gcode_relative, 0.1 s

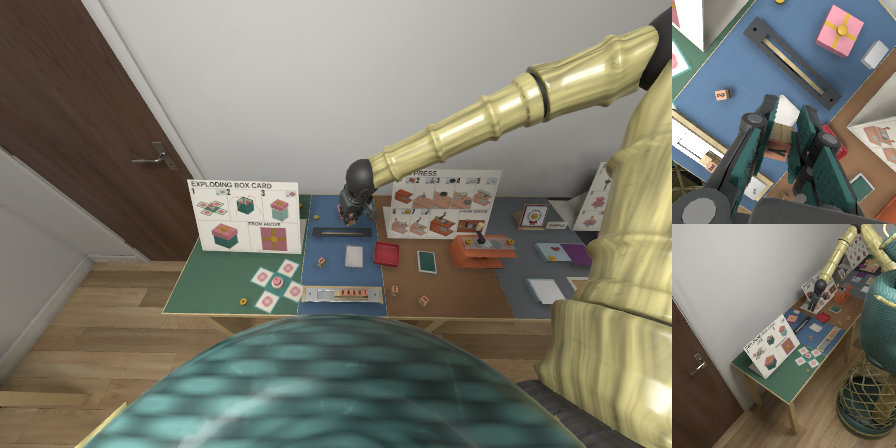R 621 -34 252, 32 10 -94, 42 -91 4, 21. Base. Camera 126 1 820, 62 1 -78, 2 -100 0

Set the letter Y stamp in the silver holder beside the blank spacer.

G91 G1 X-20.1 Y11.1 Z-16.7 A-1.7 B0.8 C9.0 S16.6
